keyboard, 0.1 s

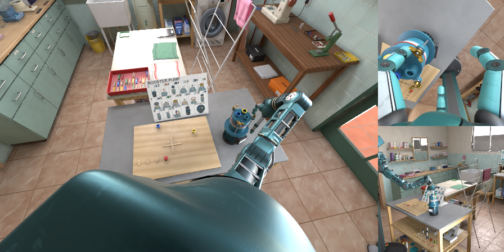R 369 617 416, -1 100 -1, 21 0 -98, 130, tips 0 -73 153, 63 36 152, -63 37 153. Base. Head 34 57. Camera 899, 0 84 54, 100 0 0

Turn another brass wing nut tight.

> d5 s5 z3
